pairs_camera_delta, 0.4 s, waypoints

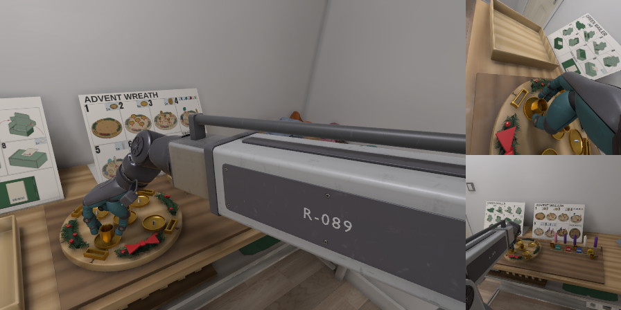R -276 162 578, -9 89 45, -99 -13 6, 35, tips 15 22 122, 24 72 123, 7 73 123, -8 31 77, -18 31 69. Base. Camera 493, 10 -90 -43

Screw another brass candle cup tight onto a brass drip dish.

position x=+0 y=-1 z=+1 rotation rx=+4.4 ry=-44.3 rz=-21.3 grip=+1 thumb thumb_x=+0 thumb_y=+0 thumb_z=+0 index index_x=+0 index_y=+0 index_z=+0 middle middle_x=+0 middle_y=+0 middle_z=+0 ring ring_x=+0 ring_y=+0 ring_z=+0 little little_x=+0 little_y=+0 little_z=+1 | base forward=+0 left=+0 turn_left=+0.0
